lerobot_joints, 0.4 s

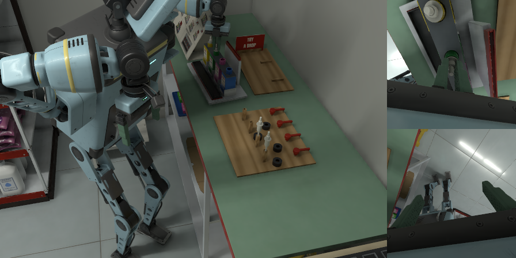R joints 1 137 47 113 -42 88 -131, 356 -244 428, 0 0 -100, 0 -100 0, 110. L joints 108 142 -92 120 89 -88 90, 73 621 166, -1 -1 -100, 93 36 -1, 13. Torso joints 466. Base. Camera 888 -787 1091, -42 62 -67, 83 56 0
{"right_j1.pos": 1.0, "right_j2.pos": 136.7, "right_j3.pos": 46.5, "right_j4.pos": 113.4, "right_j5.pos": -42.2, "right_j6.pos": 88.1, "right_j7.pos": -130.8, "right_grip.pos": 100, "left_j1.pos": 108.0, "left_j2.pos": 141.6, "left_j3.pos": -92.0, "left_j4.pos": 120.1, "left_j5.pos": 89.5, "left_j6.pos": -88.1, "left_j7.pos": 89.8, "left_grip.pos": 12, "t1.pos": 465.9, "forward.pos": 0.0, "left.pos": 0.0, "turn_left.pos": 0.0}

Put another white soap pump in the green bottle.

{"right_j1.pos": 1.1, "right_j2.pos": 136.8, "right_j3.pos": 46.6, "right_j4.pos": 113.3, "right_j5.pos": -42.2, "right_j6.pos": 88.1, "right_j7.pos": -130.7, "right_grip.pos": 100, "left_j1.pos": 108.1, "left_j2.pos": 141.7, "left_j3.pos": -92.8, "left_j4.pos": 120.1, "left_j5.pos": 89.0, "left_j6.pos": -87.3, "left_j7.pos": 89.7, "left_grip.pos": 0, "t1.pos": 466.1, "forward.pos": 0.0, "left.pos": 0.0, "turn_left.pos": 0.0}
